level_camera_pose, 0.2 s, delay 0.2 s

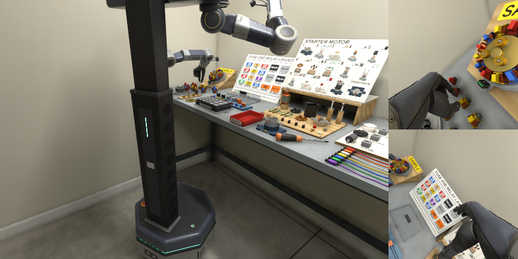R 414 30 1289, 0 100 0, 50 0 87, 96, tips 15 -12 123, 21 106 124, 4 106 125, -13 107 122, -28 104 102. L 47 334 1711, -3 100 5, 48 6 -87, 7, tips 15 -31 124, 15 -63 126, 6 -43 74, -10 -41 66, -22 -39 60. Base. Camera 1267, 0 40 91, 100 1 0
R603508572500600500550500587096t500500500i500500500m500500500r500500500l500500500 L512584678497600505548506413007t500500500i500500500m500500500r500500500l500500500 B500500500

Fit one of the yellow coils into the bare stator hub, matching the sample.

R604508572 L511588678496600506548507413007t500500501r500500499
